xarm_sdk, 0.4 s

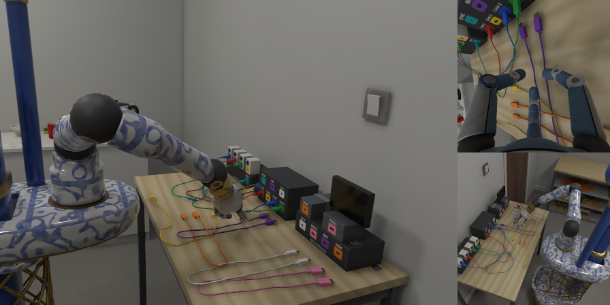R 500 -119 65, 51 47 -72, -53 -48 -70, 33, tips 0 -24 146, 21 12 147, -22 12 147. Base. Camera 59 -1050 547, 38 88 -27, 92 -39 4
arm.set_servo_cartesian([499.8, -119.2, 65.0, -135.8, 0.3, -47.5])
arm.set_gripper_position(198)
arm.move_thumb(0.0, -24.2, 146.1)
arm.move_index(21.2, 12.4, 146.6)
arm.move_middle(-21.6, 12.4, 147.0)
base.move(0.0, 0.0, 0.0)

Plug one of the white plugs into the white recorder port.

arm.set_servo_cartesian([526.4, -249.6, 62.8, -135.7, -0.3, -81.2])
arm.set_gripper_position(197)
arm.move_thumb(0.0, -23.9, 146.1)
arm.move_index(21.4, 12.7, 146.5)
arm.move_middle(-21.3, 12.6, 146.9)
base.move(-0.1, 0.0, 0.0)
